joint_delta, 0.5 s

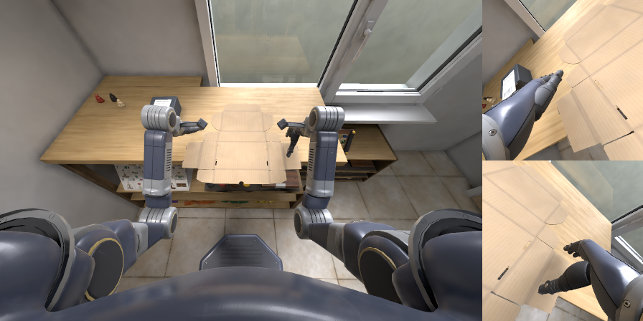R joints 1 26 1 103 1 -100 -2, 501 -205 855, -14 1 -99, 99 0 -14, 96, tips 36 -1 125, 21 110 123, 4 111 125, -13 108 121, -28 104 102. L joints 14 27 -16 102 6 -99 5, 505 199 855, -14 0 -99, -99 1 14, 29, tips 56 -103 75, 26 -142 99, 5 -153 102, -17 -145 97, -40 -121 87. Torso joints 531. Base. Head 0 58. Camera 102 0 1377, 53 0 -85, 0 -100 0

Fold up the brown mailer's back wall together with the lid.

R500500500500500500500433t522603450i505534474m501541478r495533479l489516486 L500500500500500500500499t501500499i500500499m500500500r500500500l500500499 B500500500 E499500
